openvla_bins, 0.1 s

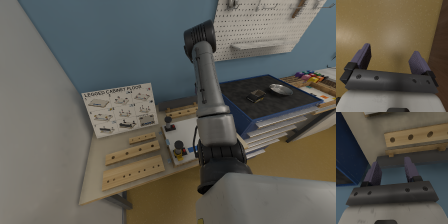R 240 -148 818, 0 72 69, -94 24 -24, 57. L 53 1100 440, 27 93 25, -96 29 -3, 94. Base. Head -85 44. Camera 1489, 0 -72 -69

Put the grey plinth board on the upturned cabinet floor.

124 128 131 128 118 119 155 128 128 128 128 128 128 255 128 128 128 128 128
